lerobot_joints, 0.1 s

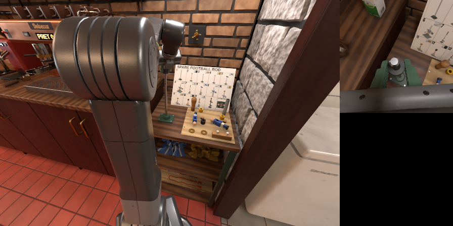R joints 21 13 66 13 64 -19, 566 -219 317, 64 -4 -77, -6 -100 -1, 29. Torso joints 280. Base. Camera -86 -28 530, 77 -25 -58, -31 -95 0
{"j1.pos": 21.3, "j2.pos": 13.2, "j3.pos": 65.6, "j4.pos": 12.8, "j5.pos": 63.6, "j6.pos": -19.4, "grip.pos": 26, "t1.pos": 280.5, "forward.pos": 0.0, "left.pos": 0.0, "turn_left.pos": 0.0}

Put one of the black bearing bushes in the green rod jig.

{"j1.pos": 21.4, "j2.pos": 13.5, "j3.pos": 73.3, "j4.pos": 13.9, "j5.pos": 55.8, "j6.pos": -21.6, "grip.pos": 0, "t1.pos": 280.5, "forward.pos": 0.0, "left.pos": 0.0, "turn_left.pos": 0.0}
